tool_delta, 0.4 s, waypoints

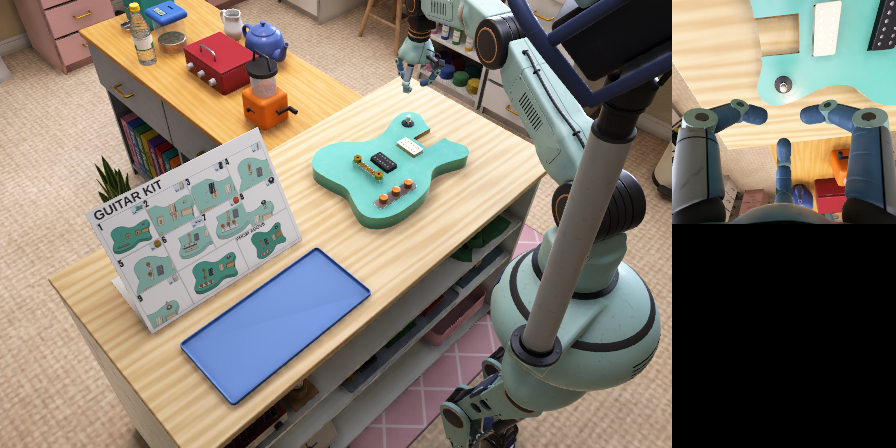R 222 933 1378, -1 100 0, -100 -1 -8, 40, tips 0 -28 133, 25 14 133, -24 14 133. Base. Camera 1105, 1 74 68, 100 -1 0

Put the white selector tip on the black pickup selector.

done
